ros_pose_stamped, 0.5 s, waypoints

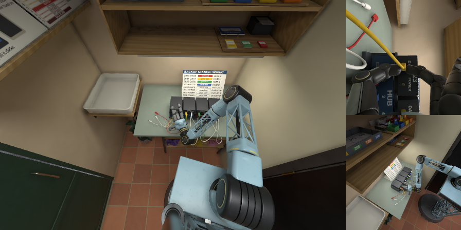R 604 391 104, 76 65 4, 0 -6 100, 8, tips 0 -17 156, 30 126 155, 0 14 159, -30 126 155. Base. Camera 8 224 999, 53 16 -83, 28 -96 0
pose: {position: {x: 0.6036, y: 0.3914, z: 0.1041}, orientation: {x: 0.306, y: 0.623, z: 0.660, w: 0.288}}
gripper: {position: 0.0079}
thumb: {thumb_x: 0.0000, thumb_y: -0.0171, thumb_z: 0.1556}
index: {index_x: 0.0303, index_y: 0.1264, index_z: 0.1554}
middle: {middle_x: 0.0000, middle_y: 0.0141, middle_z: 0.1591}
ring: {ring_x: -0.0303, ring_y: 0.1257, ring_z: 0.1554}
base: {forward: 0.0000, left: 0.0000, turn_left: 0.000}

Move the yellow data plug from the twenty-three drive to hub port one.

pose: {position: {x: 0.5569, y: 0.3703, z: 0.1026}, orientation: {x: 0.306, y: 0.623, z: 0.660, w: 0.288}}
gripper: {position: 0.0235}
thumb: {thumb_x: 0.0000, thumb_y: -0.0244, thumb_z: 0.1576}
index: {index_x: 0.0303, index_y: 0.1254, index_z: 0.1564}
middle: {middle_x: 0.0000, middle_y: 0.0225, middle_z: 0.1600}
ring: {ring_x: -0.0303, ring_y: 0.1247, ring_z: 0.1564}
